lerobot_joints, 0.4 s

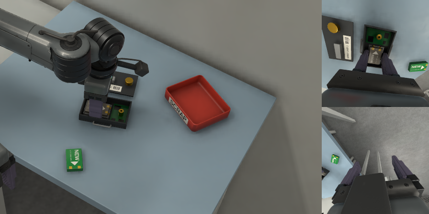R joints 17 -6 -53 93 30 -110 24, 386 69 148, 0 0 -100, 0 -100 0, 94. L joints -7 1 20 98 66 -93 127, 304 434 23, 0 0 -100, 53 -85 0, 40. Torso joints 548. Base. Camera 835 -160 975, -34 56 -76, 75 64 13
{"right_j1.pos": 16.9, "right_j2.pos": -5.8, "right_j3.pos": -52.8, "right_j4.pos": 92.6, "right_j5.pos": 30.2, "right_j6.pos": -110.0, "right_j7.pos": 23.7, "right_grip.pos": 100, "left_j1.pos": -6.7, "left_j2.pos": 0.8, "left_j3.pos": 19.5, "left_j4.pos": 97.6, "left_j5.pos": 66.1, "left_j6.pos": -93.5, "left_j7.pos": 126.9, "left_grip.pos": 42, "t1.pos": 547.7, "forward.pos": 0.0, "left.pos": 0.0, "turn_left.pos": 0.0}

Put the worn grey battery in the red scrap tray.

{"right_j1.pos": 16.9, "right_j2.pos": -5.8, "right_j3.pos": -52.8, "right_j4.pos": 92.6, "right_j5.pos": 30.2, "right_j6.pos": -110.0, "right_j7.pos": 23.6, "right_grip.pos": 100, "left_j1.pos": -6.8, "left_j2.pos": 0.8, "left_j3.pos": 19.6, "left_j4.pos": 97.7, "left_j5.pos": 66.1, "left_j6.pos": -93.4, "left_j7.pos": 126.8, "left_grip.pos": 0, "t1.pos": 547.7, "forward.pos": 0.0, "left.pos": 0.0, "turn_left.pos": 0.0}
